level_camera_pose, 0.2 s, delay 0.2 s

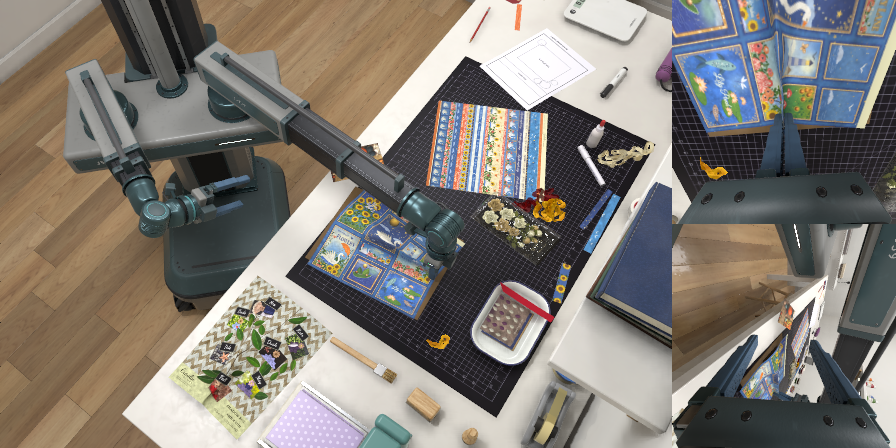R -298 1269 797, 70 45 56, 34 -89 29, 76. L 179 1399 624, -1 100 0, 54 1 84, 2. Camera 2179, -4 87 48, 100 5 0
R426817449570545556534411529076 L545850406499600500554501584002

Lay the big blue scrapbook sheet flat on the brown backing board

L545850406499600500554501584042
